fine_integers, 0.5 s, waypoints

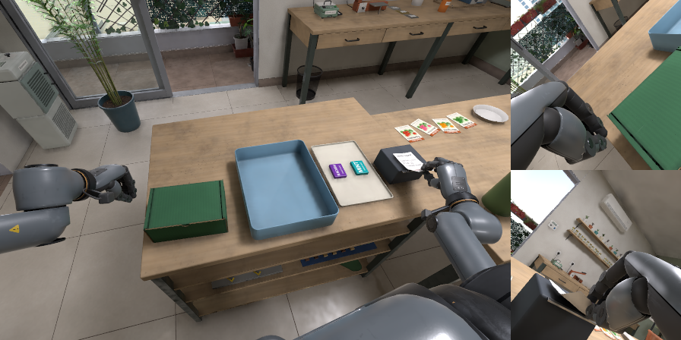R 387 -698 883, 67 -36 -64, 56 -31 77, 0, tips 17 42 123, 24 54 124, 6 56 124, -13 53 121. L 575 158 928, 3 -6 -100, -92 40 -5, 0, tips 17 -40 123, 24 -51 125, 6 -50 124, -13 -51 121. Base. Head -21 49. Camera 123 -28 1437, 62 -23 -75, -35 -94 0
38701,-69772,88298,20078,11927,5609,0,1666,4172,12253,2411,5395,12416,560,5597,12399,-1309,5274,12054,57486,15807,92798,17183,-26170,1016,0,1659,-4007,12305,2385,-5130,12459,560,-4989,12428,-1295,-5129,12106,0,0,0,-3581,8497

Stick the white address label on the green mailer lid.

36688,-69446,95298,20114,11929,5619,0,1869,5263,11823,2312,4504,12117,560,5250,12198,-1325,5171,12016,57489,15794,92803,17183,-26171,1018,0,1663,-4222,12261,2384,-4914,12352,560,-4989,12470,-1339,-5119,12108,2,-1,-9,-3560,8497
